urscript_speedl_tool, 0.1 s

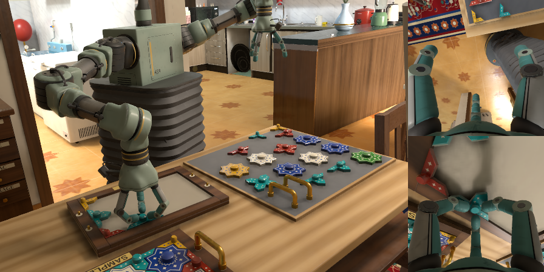R -172 475 755, 0 100 0, 73 0 68, 24, tips 0 -22 131, 18 9 131, -17 9 131. L 227 208 1468, 0 100 0, -53 0 -85, 142, tips 0 82 147, 71 -41 147, -71 -41 147. Base. Camera 507, -2 34 94, 100 6 0

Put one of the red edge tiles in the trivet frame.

speedl(in_tool([0.034, 0.156, -0.070, -0.02, 0.07, -0.83]), a=5) # right
rq_move(204) # right
set_thumb([0.000, -0.028, 0.000]) # right
set_index([0.012, 0.012, 0.000]) # right
set_middle([-0.012, 0.012, 0.000]) # right
speedl(in_tool([0.000, 0.000, 0.000, 0.00, 0.00, 0.00]), a=5) # left
rq_move(0) # left
set_thumb([0.000, 0.000, 0.000]) # left
set_index([0.000, 0.000, 0.000]) # left
set_middle([0.000, 0.000, 0.000]) # left
set_base([0.000, 0.000, 0.00])
